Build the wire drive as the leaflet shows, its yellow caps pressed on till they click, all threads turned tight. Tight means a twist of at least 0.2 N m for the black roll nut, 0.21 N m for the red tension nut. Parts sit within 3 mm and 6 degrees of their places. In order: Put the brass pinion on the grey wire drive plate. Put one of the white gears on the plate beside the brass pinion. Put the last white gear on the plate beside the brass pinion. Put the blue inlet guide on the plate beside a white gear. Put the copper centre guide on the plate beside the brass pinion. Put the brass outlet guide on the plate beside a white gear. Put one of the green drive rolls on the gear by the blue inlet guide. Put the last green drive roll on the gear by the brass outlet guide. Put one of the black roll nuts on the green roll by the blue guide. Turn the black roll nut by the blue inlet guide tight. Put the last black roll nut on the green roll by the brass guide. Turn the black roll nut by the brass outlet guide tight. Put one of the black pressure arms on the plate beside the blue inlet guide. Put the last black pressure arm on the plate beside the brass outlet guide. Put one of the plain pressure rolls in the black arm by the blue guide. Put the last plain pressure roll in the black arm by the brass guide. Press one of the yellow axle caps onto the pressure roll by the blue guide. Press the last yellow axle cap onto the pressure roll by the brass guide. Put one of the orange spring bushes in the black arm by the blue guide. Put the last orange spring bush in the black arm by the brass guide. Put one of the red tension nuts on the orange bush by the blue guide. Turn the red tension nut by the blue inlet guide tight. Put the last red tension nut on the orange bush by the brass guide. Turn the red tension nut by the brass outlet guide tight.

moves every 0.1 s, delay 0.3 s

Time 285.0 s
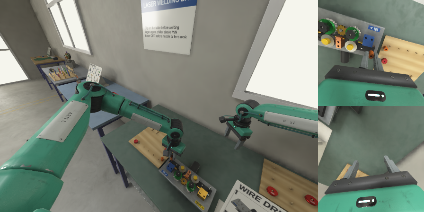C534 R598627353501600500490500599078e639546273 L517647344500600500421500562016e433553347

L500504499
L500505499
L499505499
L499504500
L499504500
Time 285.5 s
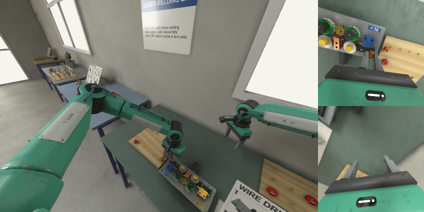C534 R598627353501600500490500599078e639546273 L517650344500600500421500562016e433555347

L499504499
L499502499
L499501499
hold
hold
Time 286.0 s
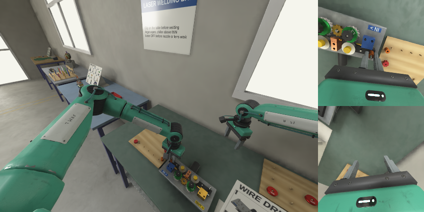C534 R598627353501600500490500599078e639546273 L517653344500600500421500562016e434556348

L499500499500500500510
L499500499500500500507
hold
hold
hold
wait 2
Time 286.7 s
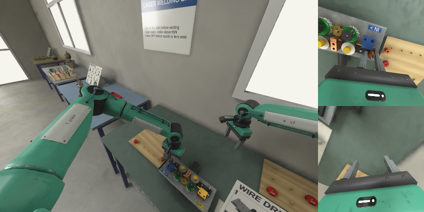C534 R598627353501600500490500599078e639546273 L517653344500600500421500562023e434557348

hold
L499494499
L499483499e498488499
L497474501501502499500
L493472503500505499500
L488482506500509500503
L482501512500514500500
L479516515500517500500
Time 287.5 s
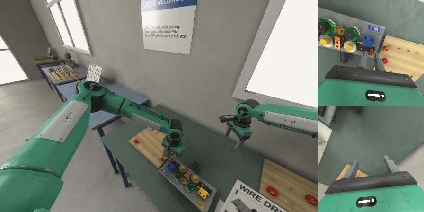C534 R598627353501600500490500599078e639545273 L517646344500600501422500563023e432551347

L478521515500517500500e485510499
L480522512500516500500
L485524509500515500500
L491521506501511500503
L496515502
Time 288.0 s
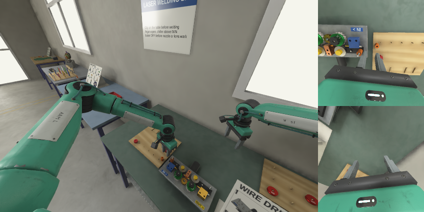C534 R598627353501600500490500599078e639545273 L508648351500600500441500581026e424553346

L499508499
L500503499500500500500
hold
L499499499
hold
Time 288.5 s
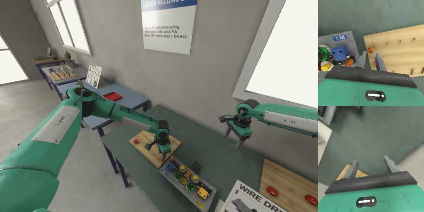C534 R598627353501600500490500599078e639545273 L504658354500600500454500589029e422558346

hold
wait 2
L500508499
L500517498
L500518498e507511501
L500513499e507508501
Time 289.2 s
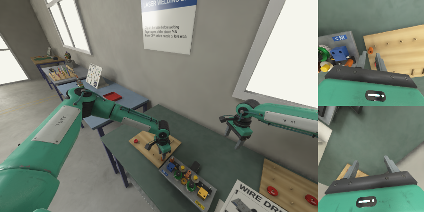C534 R598627353501600500490500599078e639545273 L504658354500600500455500589029e422559346

L500506499e505503501
Le501502500
hold
hold
hold
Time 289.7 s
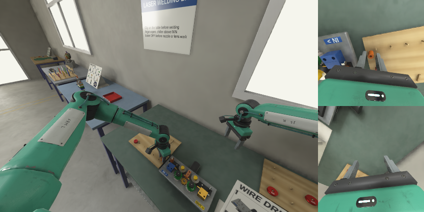C534 R598627353501600500490500599078e639545273 L504666354500600500455500589029e424562347

L499500499500500500479
hold
L499499499
hold
L500497499
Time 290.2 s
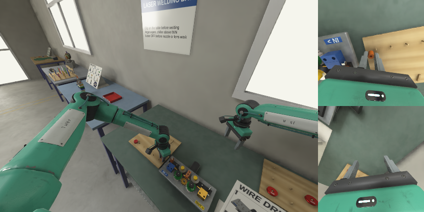C534 R598628353501600500490500599078e639546273 L504666354500600500455500589017e424563347

L500486499
L499473499
L499459499e492476498
L501452497e493472497
L510456490e504478499
L520466481e515483501
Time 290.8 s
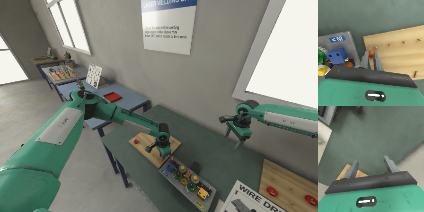C534 R598628353501600500490500599078e639546273 L504660354500600500455500589017e422560346

L531480473
L537492468
L539496465
L539497464e542501502
L539496464e546499499
